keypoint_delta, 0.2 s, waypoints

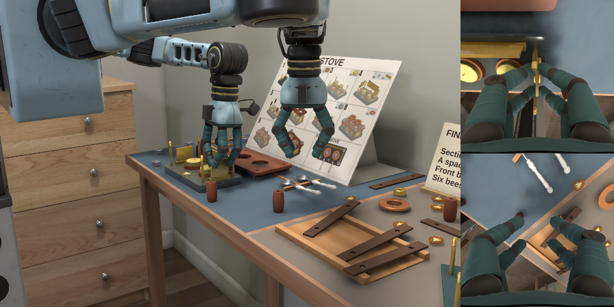R 129 235 860, 0 100 0, 98 0 -20, 33, tips 19 -25 131, 19 25 131, -19 24 131, -19 -24 131. L -30 298 1006, -10 99 -6, 53 0 -85, 0, tips 19 7 130, 19 -8 131, -19 -7 131, -19 7 131. Base. Camera 1179, -1 27 96, 100 3 0

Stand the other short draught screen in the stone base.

R500500500496500501505500499t500500500i500501500m500500500r500500500 L492501496513501508513501508t500489495i500519490m500519490r500482491 B500500500
